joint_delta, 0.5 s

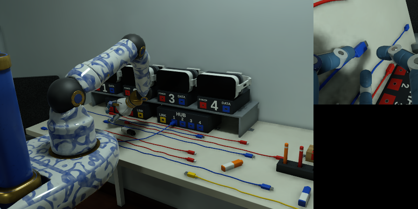R joints 1 68 22 82 -124 -45 103, 549 323 41, -8 82 -56, 81 38 44, 35, tips 0 -25 147, 22 13 147, -22 13 147. Torso joints 574. Base. Camera -520 -771 612, 75 57 -33, 58 -81 -6

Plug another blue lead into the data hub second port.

R470519506487517528490501t500500500i500500500m500500500 B500500500
